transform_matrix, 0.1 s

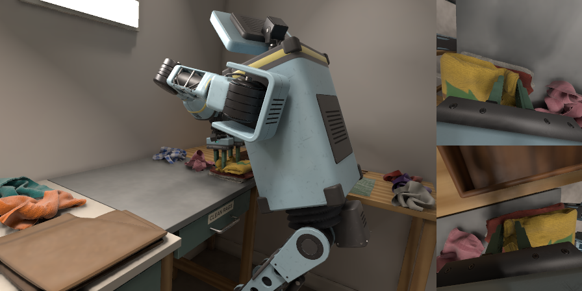R 337 -203 872, -11 -1 -99, -99 -5 11, 24. L 332 -80 872, -10 -1 -99, 99 6 -10, 24. Base. Camera -325 909 1192, 55 -81 -19, -82 -57 7
right matrix: 0.047 -0.992 -0.114 0.337 -0.999 -0.046 -0.011 -0.203 0.006 0.115 -0.993 0.872; gripper: 0.024
left matrix: -0.062 0.993 -0.104 0.332 0.998 0.061 -0.010 -0.080 -0.004 -0.105 -0.995 0.872; gripper: 0.024
base: 0.000 0.000 0.000

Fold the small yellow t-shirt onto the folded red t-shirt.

right matrix: 0.047 -0.993 -0.109 0.337 -0.999 -0.047 -0.004 -0.203 -0.001 0.109 -0.994 0.872; gripper: 0.022
left matrix: -0.062 0.993 -0.102 0.333 0.998 0.061 -0.010 -0.080 -0.003 -0.102 -0.995 0.872
